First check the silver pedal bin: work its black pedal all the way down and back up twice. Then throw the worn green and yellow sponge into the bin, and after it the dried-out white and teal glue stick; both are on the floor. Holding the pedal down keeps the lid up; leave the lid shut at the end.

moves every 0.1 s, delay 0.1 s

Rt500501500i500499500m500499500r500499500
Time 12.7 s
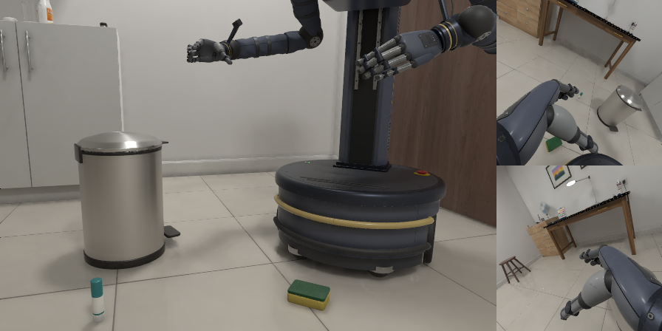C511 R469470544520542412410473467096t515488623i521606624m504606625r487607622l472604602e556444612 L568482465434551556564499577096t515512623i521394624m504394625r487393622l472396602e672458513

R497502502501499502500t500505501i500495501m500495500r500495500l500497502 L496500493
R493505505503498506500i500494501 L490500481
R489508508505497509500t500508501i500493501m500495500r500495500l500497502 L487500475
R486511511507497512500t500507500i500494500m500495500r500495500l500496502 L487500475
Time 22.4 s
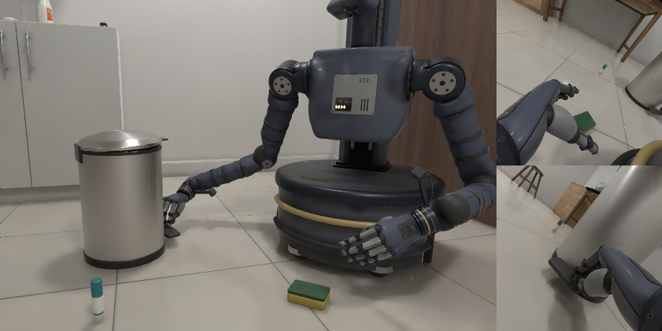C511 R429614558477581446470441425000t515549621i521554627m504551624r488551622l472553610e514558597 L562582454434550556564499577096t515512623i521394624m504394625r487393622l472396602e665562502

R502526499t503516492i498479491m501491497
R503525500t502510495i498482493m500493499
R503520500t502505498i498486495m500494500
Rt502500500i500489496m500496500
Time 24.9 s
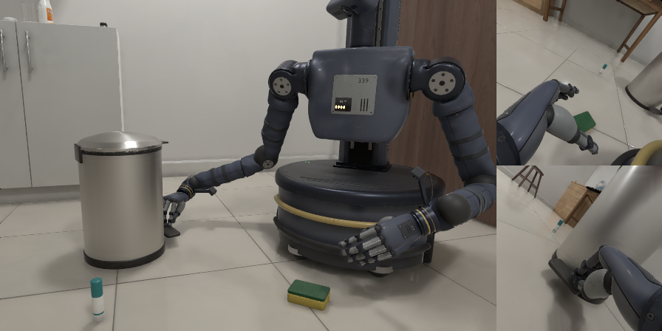C511 R429612558478581446470442425000t515547621i522553626m503551625r488551622l472553610e515558597 L562582454434550556564499577096t515512623i521394624m504394625r487393622l472396602e665562502

R502525499t501511496i498484494m501492498r500496500l501496500
R502527499t501506499i498487495m501494499
R502526499t501500501i498491497m500495500
Rt501499501i498493498m500496500
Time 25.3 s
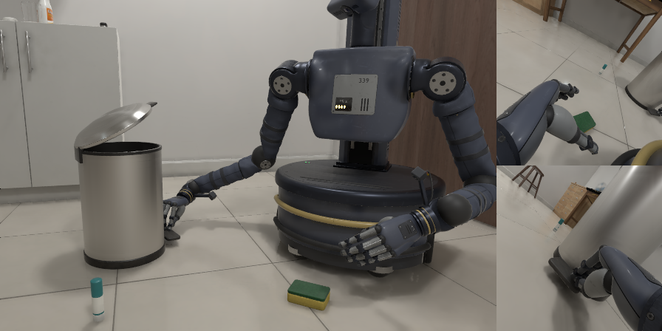C511 R429617558477580445471441425000t514548621i523551626m504551624r488548622l473549610e512558595 L562582454434550556564499577096t515512623i521394624m504394625r487393622l472396602e665562502

hold
Rt502501500i498493497
hold
hold
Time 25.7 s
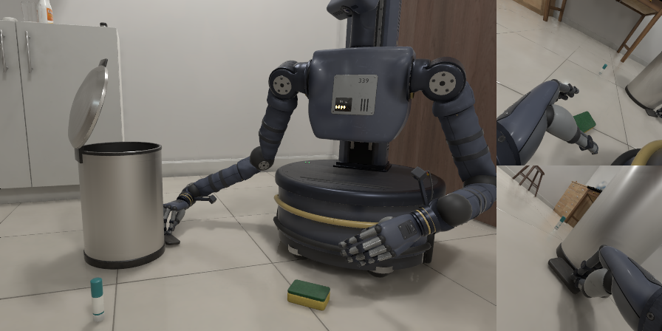C511 R429619558477581446470441425000t514546622i523550625m504550625r488547622l473549610e512559595 L562582454434550556564499577096t515512623i521394624m504394625r487393622l472396602e665562502

hold
R502509500e496495507
Re493489516
Re491486519
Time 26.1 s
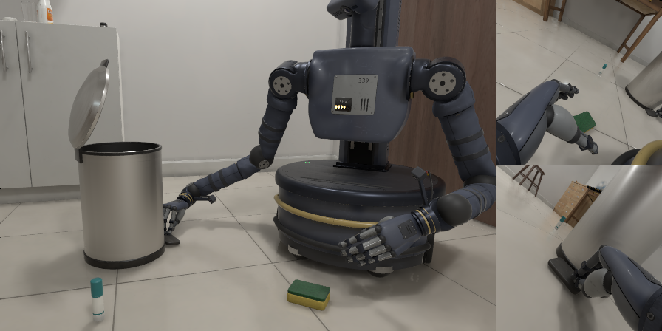C511 R429619558477581446470441425000t514546622i522550625m504550625r488547622l473549610e511556598 L562582454434550556564499577096t515512623i521394624m504394625r487393622l472396602e665562502

Re489485518
Re488485516
Re487485514
Re486486512
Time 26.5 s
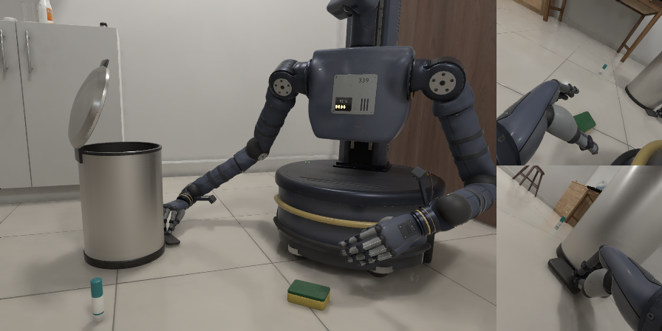C511 R429619558477581446470441425000t514546622i522550625m504550625r488547622l473549610e507549607 L562582454434550556564499577096t515512623i521394624m504394625r487393622l472396602e665562502

Re485486510
Re483485508
Re482486506
Re482487504
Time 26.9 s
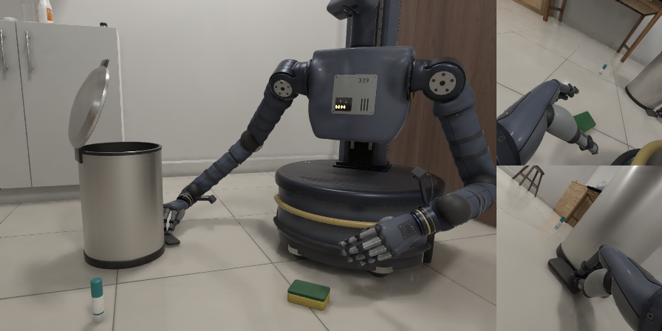C511 R429619558477581446470441425000t514546622i522550625m504550625r488547622l473549610e500542611 L562582454434550556564499577096t515512623i521394624m504394625r487393622l472396602e665562502

Re482487503
Re481487501
R502507500t502501500i498494498m501498499r500501500l499501500e483488500
R502500500t501491502i500506501m500508501r499509501l498507501e490488504
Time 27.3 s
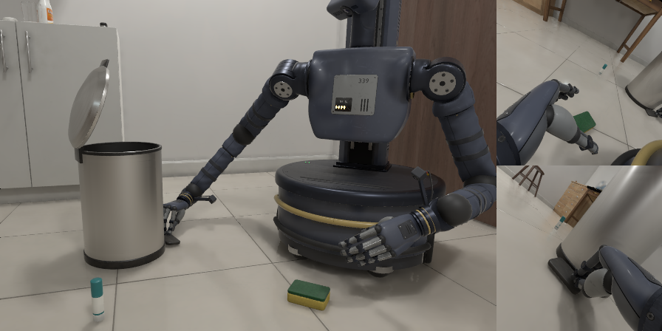C511 R429619558477581446470441425000t514546622i522550625m504550625r488547622l473549610e493536613 L562582454434550556564499577096t515512623i521394624m504394625r487393622l472396602e665562502

R502492500t501474503i500522502m499521502r498527502l497526502
R501484500t502467503i500530500m499533502r499536501l499534500
R501480500t501468501i499526499m501522499r500526499l501525499
R501481500t501476498i499516498m501514498r502511498l502512498
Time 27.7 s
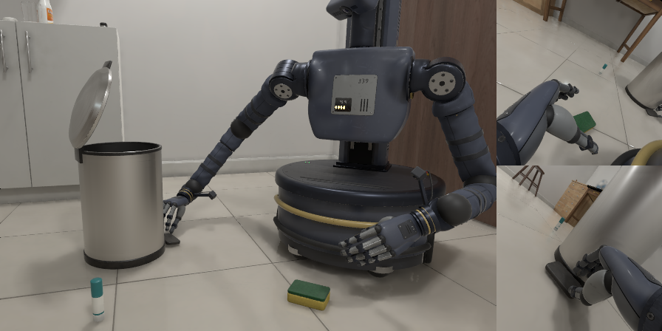C511 R430614558478582447470443424048t515516625i522577627m503579627r486580623l470581611e493529618 L562582454434551556564499577096t515512623i521394624m504394625r487393622l472396602e665562502

R501482501t500488499i499507499r501505498l502506498
R506481504t500499500r501505499
R513479508499501501500t499504501
R520473510496505503500t500505500m500501500r500501500
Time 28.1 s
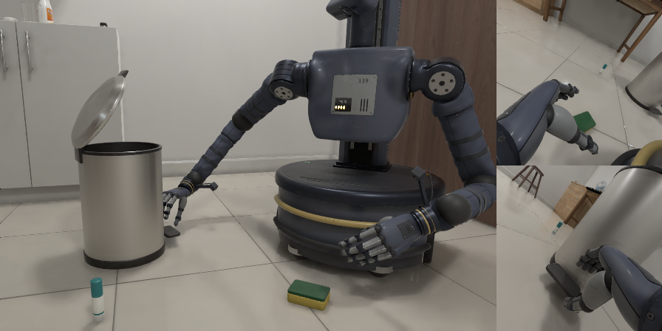C511 R432605560477582447469442425063t515506624i521584626m504584625r488585621l472587609e496522624 L562582454434551556564499577096t515512623i521394624m504394625r487393622l472396602e665562502

R524467510494508505500t500503500
R526468508493512507500
R526472505493514508500
R526476502493515508500
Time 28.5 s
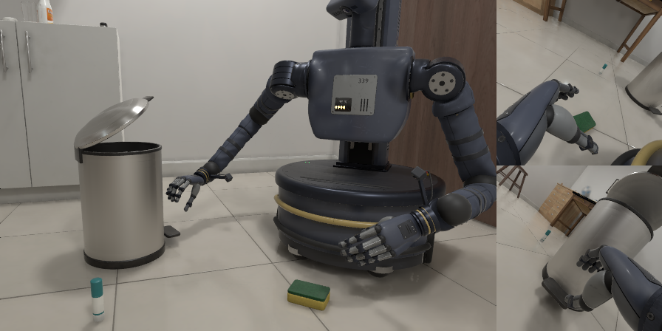C511 R442592563461574445464433436060t515509624i521584626m504584625r488585621l472587609e518519633 L562582454434551556564499577096t515512623i521394624m504394625r487393622l472396602e665562502

R526476499494515508500
R525477496494515510500
R523476495494514511500
R522475494494513512500
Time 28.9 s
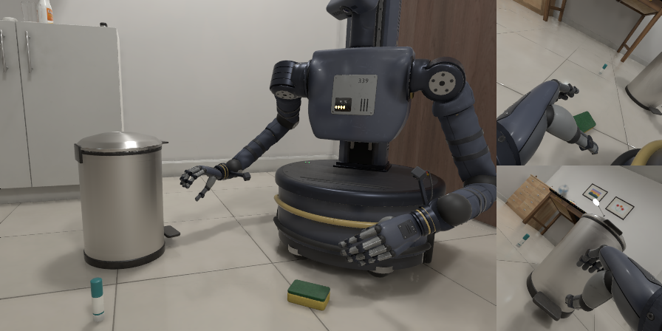C511 R452581563440562450461422450060t515509624i521584626m504584625r488585621l472587609e546525630 L562582454434551556564499577096t515512623i521394624m504394625r487393622l472396602e665562502

R521473492494512512500
R518471490494511513500
R513469490493509514500e529508480
R501469491490506513500e505505493
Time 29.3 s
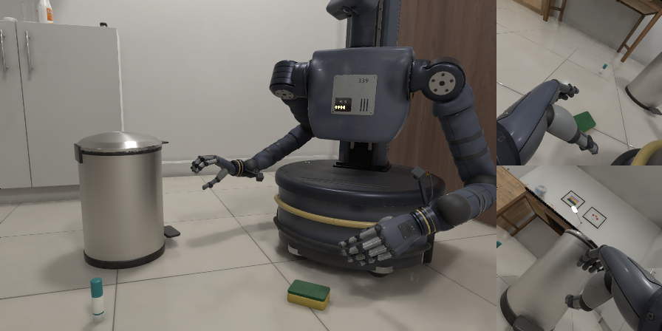C511 R459567559421544457470412464060t515509624i521584626m504584625r488585621l472587609e565530619 L562582454434551556564499577096t515512623i521394624m504394625r487393622l472396602e665562502

R487471494488503512500e486509501
R472474499486500510500e471516503
R462475503485498509500
R462470501487500508500
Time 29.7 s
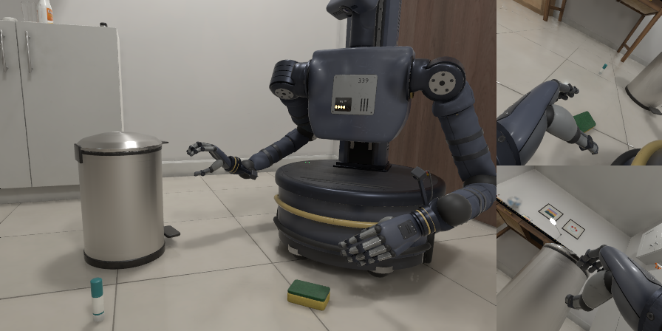C511 R449554558416522451484403483060t515509624i521584626m504584625r488585621l472587609e555535620 L562582454434551556564499577096t515512623i521394624m504394625r487393622l472396602e665562502

R468465497489502507500
R477464492493503504500
R482467489497503502500
R485479489499502501500
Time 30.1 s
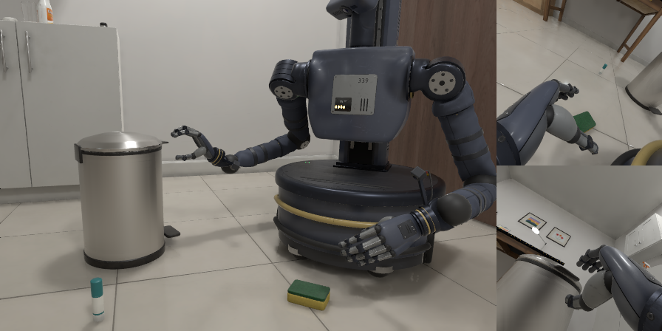C511 R437539555413511452491401494060t515509624i521584626m504584625r488585621l472587609e548542616 L562582454434551556564499577096t515512623i521394624m504394625r487393622l472396602e665562502

R485491490
R484496490
R485495491
R489491493
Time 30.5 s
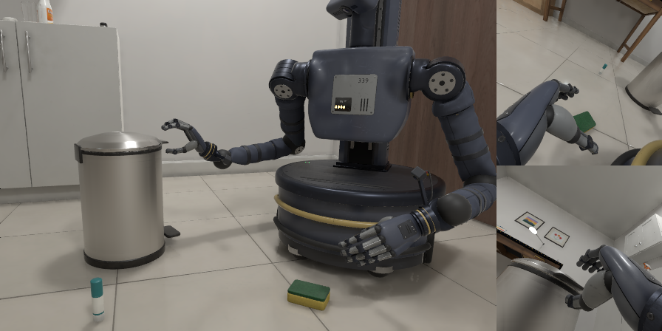C511 R431536551413510452491401495060t515509624i521584626m504584625r488585621l472587609e542547613 L562582454434551556564499577096t515512623i521394624m504394625r487393622l472396602e665562502

R492485495
R494475496500499500500
R495466497500498500500
R494457496500497500500
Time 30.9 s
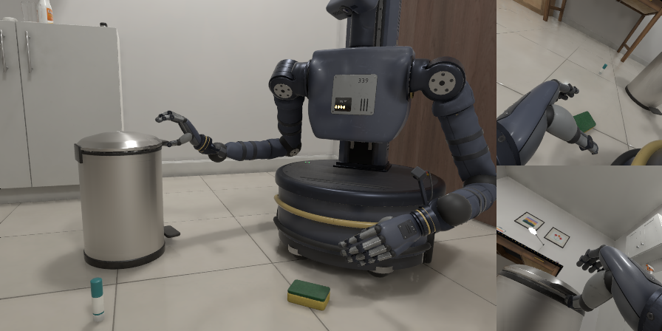C511 R427526549413511451491401495062t515508624i521584626m504584625r488585621l472587609e539547613 L562582454434551556564499577096t515512623i521394624m504394625r487393622l472396602e665562502

R491453494500497500500
R488452492500497501500
R486454490500498501500t500503500
R482456487499498500500
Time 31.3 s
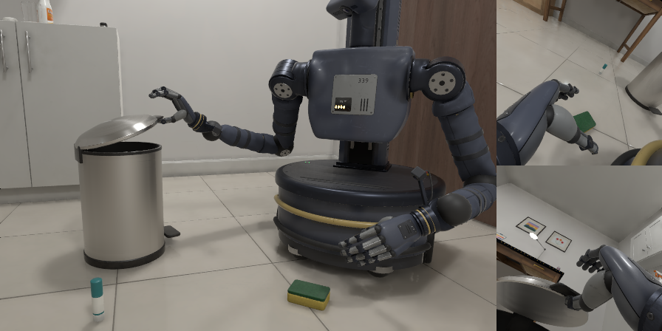C511 R423506545416511447491401494062t515508624i521584626m504584625r488585621l472587609e529549612 L562582454434551556564499577096t515512623i521394624m504394625r487393622l472396602e665562502

R479458485499497500500t500503500
R475461483500497501500
R472464482500497501500t501501500
R470466480
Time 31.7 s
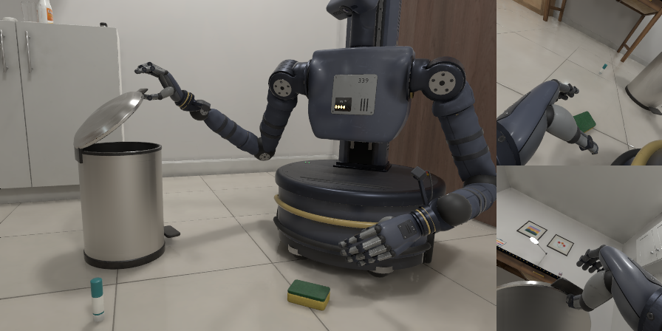C511 R413488538418511443492401493059t514510624i521584626m504584625r488585621l472587609e508551605 L562582454434551556564499577096t515512623i521394624m504394625r487393622l472396602e665562502

R469469478499498500500t501500500
R467473476500497500500
R465476476500497500500
R465481476500497500500
